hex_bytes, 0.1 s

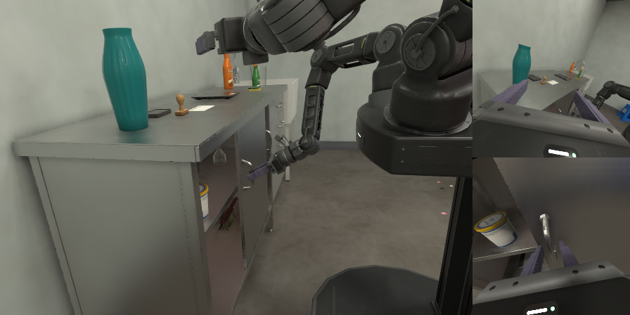R 33 459 1158, -84 50 22, 25 0 97, 38. L -9 -24 630, -32 7 94, 94 -4 33, 110. Camera 1092, -2 31 95, 100 7 0

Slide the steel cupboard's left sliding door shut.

8047A97FE800800800A7B800800800800800800000
